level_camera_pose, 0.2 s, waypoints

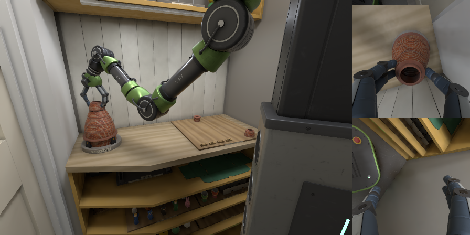R 536 501 584, 10 89 45, 38 -45 81, 126, tips 0 -75 146, 12 74 147, -12 74 147. L -401 195 797, 0 100 -1, -100 0 7, 56, tips 0 36 145, 12 -37 146, -12 -38 146. Base. Camera 1239, 0 32 95, 100 0 0
R634625396510589545538455581126t500500500i500500500m500500500 L400549449500600499400500507056t500500500i500500500m500500500 B500500500

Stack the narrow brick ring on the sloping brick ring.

R634625396510589544538455581126 L400550449500600499400500508041t500474492i500522495m500523495
